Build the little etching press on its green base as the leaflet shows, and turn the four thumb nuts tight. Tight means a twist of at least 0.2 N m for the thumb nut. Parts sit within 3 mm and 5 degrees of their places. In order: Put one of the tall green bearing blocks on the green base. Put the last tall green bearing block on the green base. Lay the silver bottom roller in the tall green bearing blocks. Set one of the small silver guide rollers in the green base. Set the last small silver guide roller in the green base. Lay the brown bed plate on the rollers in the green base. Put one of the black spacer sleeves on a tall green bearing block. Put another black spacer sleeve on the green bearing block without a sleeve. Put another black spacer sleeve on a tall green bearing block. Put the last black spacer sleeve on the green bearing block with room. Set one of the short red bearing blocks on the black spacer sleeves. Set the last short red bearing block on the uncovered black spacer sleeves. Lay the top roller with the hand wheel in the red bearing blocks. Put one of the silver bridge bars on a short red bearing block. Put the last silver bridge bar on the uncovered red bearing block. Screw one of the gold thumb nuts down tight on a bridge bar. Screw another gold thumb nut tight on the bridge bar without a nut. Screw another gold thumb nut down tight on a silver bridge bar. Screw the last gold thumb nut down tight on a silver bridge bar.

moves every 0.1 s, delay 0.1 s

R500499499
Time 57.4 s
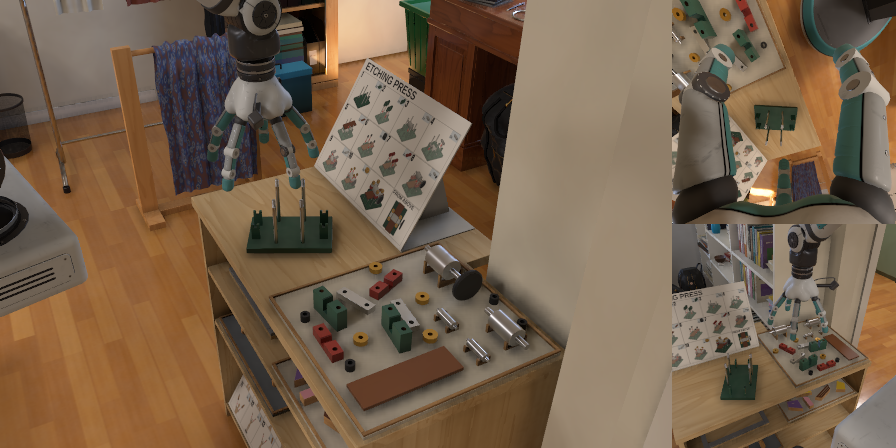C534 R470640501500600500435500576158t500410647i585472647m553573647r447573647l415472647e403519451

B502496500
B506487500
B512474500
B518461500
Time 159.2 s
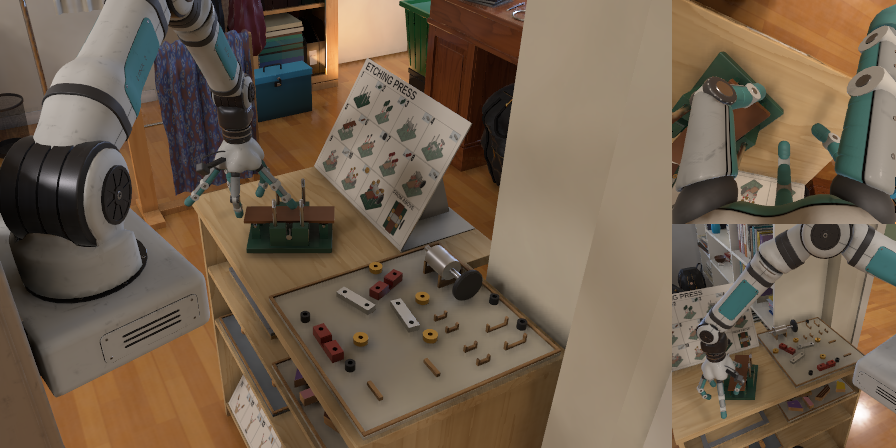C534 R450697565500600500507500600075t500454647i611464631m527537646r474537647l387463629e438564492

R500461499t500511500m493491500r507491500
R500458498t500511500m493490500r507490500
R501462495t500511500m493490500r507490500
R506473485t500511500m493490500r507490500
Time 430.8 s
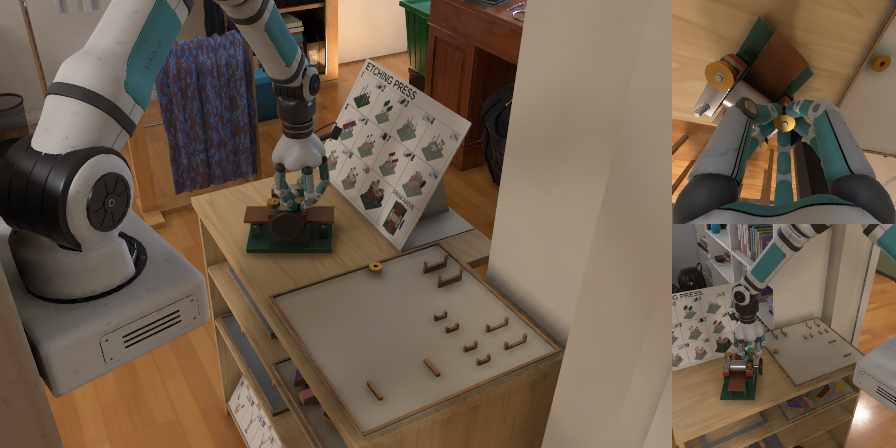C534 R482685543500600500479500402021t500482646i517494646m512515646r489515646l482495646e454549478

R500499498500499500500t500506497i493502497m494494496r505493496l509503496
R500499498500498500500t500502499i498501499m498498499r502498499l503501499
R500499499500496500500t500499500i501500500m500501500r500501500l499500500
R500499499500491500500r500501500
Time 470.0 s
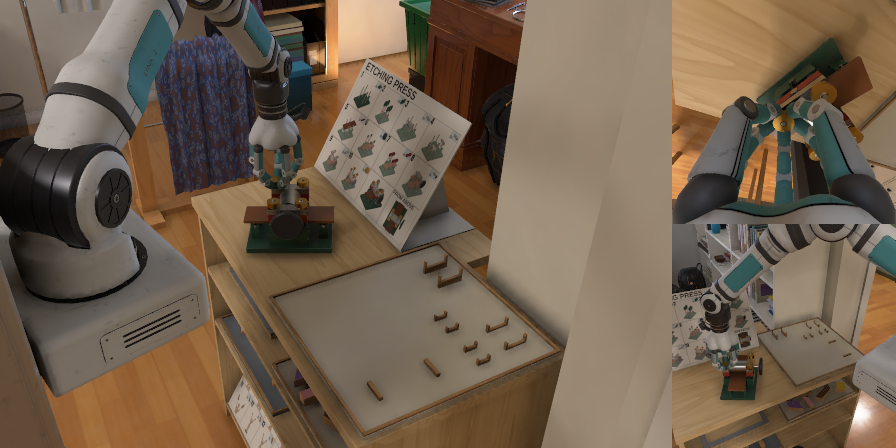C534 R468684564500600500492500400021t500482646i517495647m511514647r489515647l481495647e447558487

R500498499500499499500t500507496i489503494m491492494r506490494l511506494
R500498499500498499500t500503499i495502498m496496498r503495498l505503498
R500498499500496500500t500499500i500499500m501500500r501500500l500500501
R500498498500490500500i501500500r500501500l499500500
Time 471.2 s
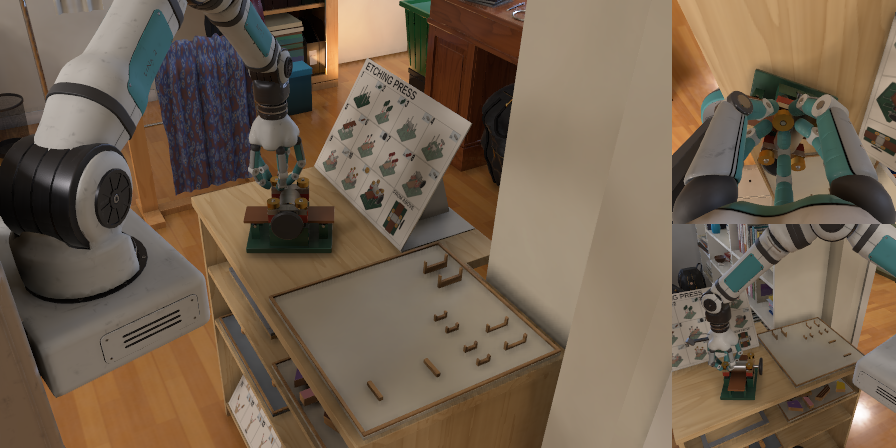C534 R469684564500600500592500461032t500476646i522493646m514518646r486520646l477493647e447558487

R500498499500447500500
R499498498500448500500
R499499499500448500500
R500499499500447500500
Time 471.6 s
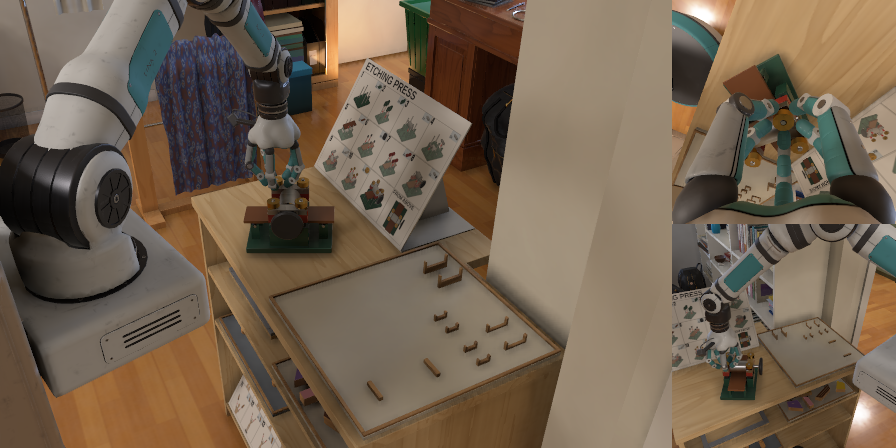C534 R468684564500600500596500527032t500476647i523493646m514520646r486520646l477493647e447557487

R500499499500447500500
R500499498500448500500
R500499498500448500500
R500498499500447500500
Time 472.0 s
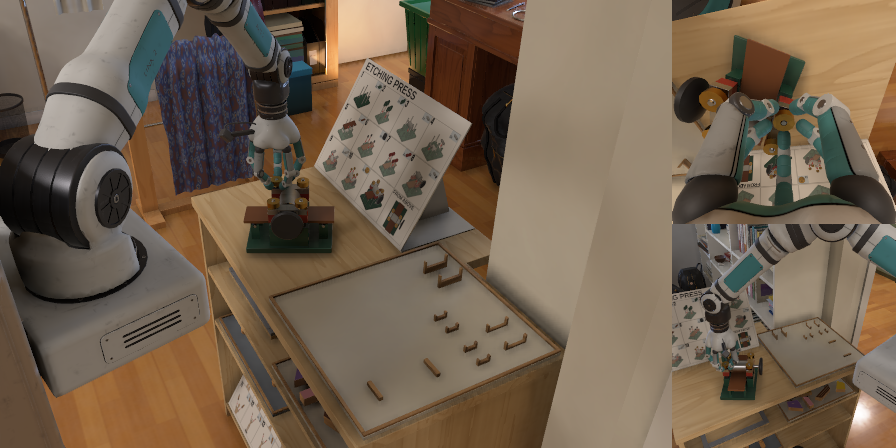C534 R468684564500600500541500591032t500476647i523493646m514520646r486520646l477493647e447558487

R500498499500447500500
R500499499500447500500
R500499498500447500500
R500499498500448500500
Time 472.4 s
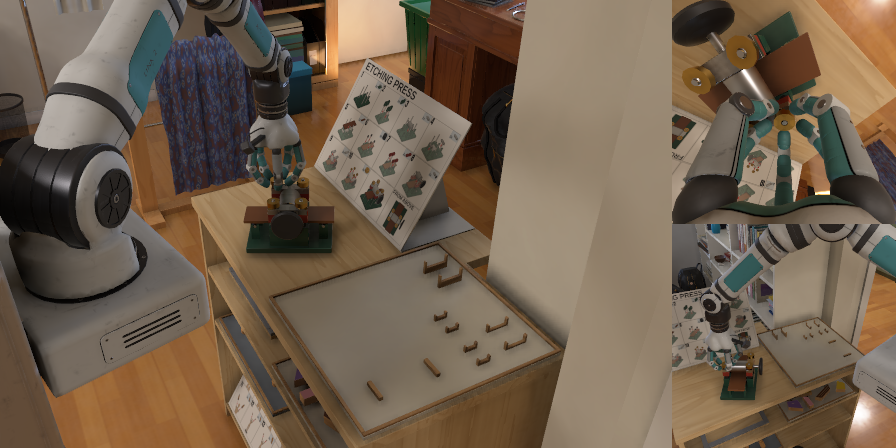C534 R468684564500600500465500593032t500476647i523493646m514520646r486520646l477493647e447558487

R500499499500448500500
R500499499500447500500
R499499499500447500500
R499498499500447500500
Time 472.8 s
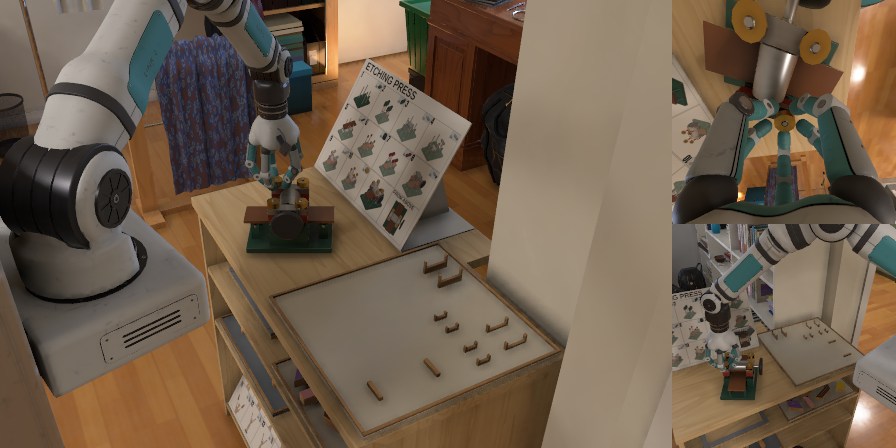C534 R469684564500600499409500542032t500476647i523493646m514520646r486520646l477493647e447558487

R500498499500448500500
R500499498501448500500
R500499498501447500500
R500499498500447500500
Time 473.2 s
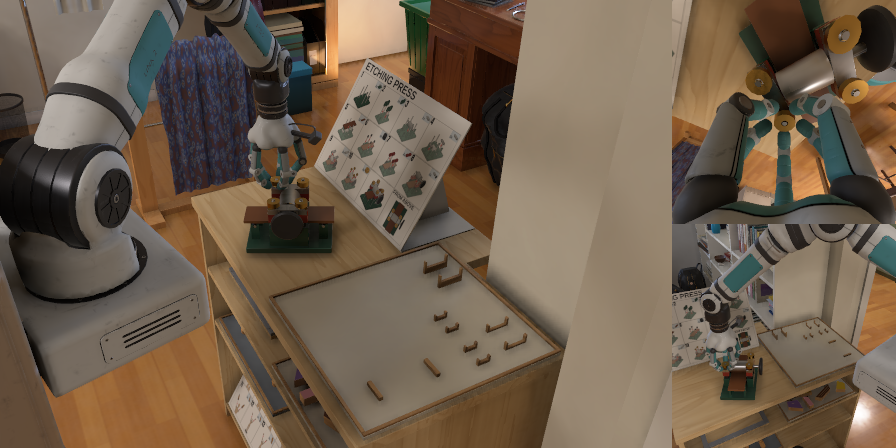C534 R468684564500600500406500466032t500476647i523493646m514520646r486520646l477493647e447557487

R500499499500447500500
R500499499500452500500
R500498499500471500500
hold
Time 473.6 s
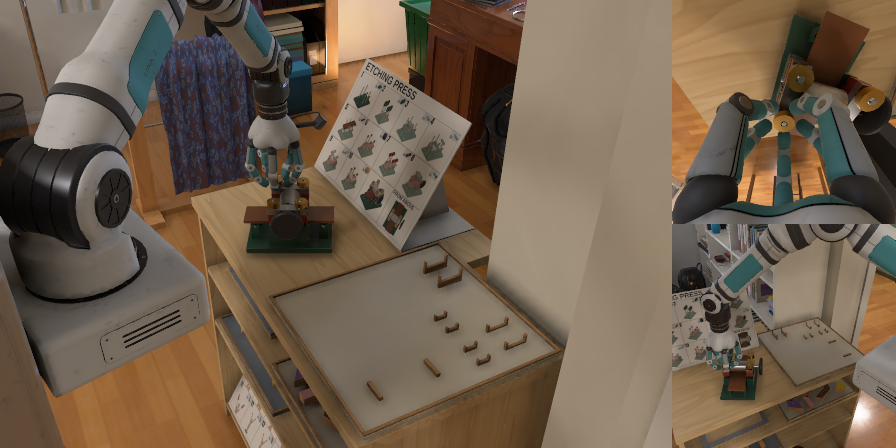C534 R468684564500600500451500413032t500476647i523493646m514520646r486520646l477493647e447558487

hold
hold
R500499498501503500500t500504500i497500500m498497500r502497500l504501500
R500499498501509500500t500505500i496501500m497496500l505502500
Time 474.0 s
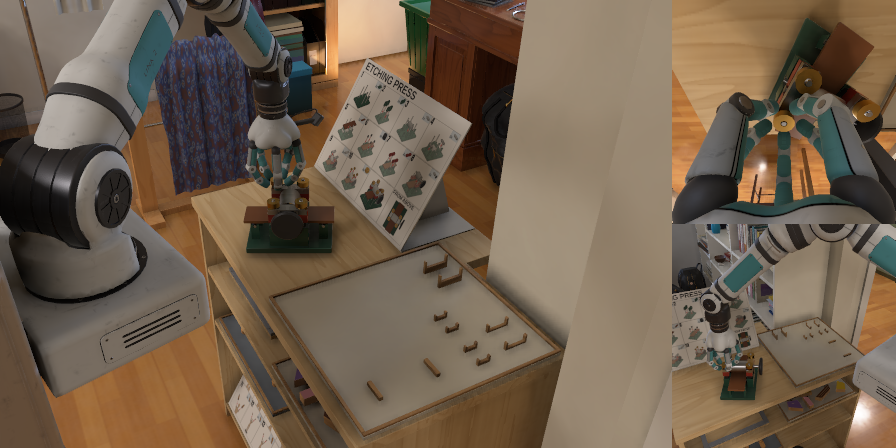C534 R468684564500600500454500411032t500476647i523493646m514520646r486520646l477493647e447558487

R500499499500526500500t500505500r502496500
R500499499500543500500t500505500i496501500m497496500r503496500l505502500
R500499499500551500500t500505500i496501500m497496500l501500500
R500499498500553500500t500500499i496501500m499500500r501500500
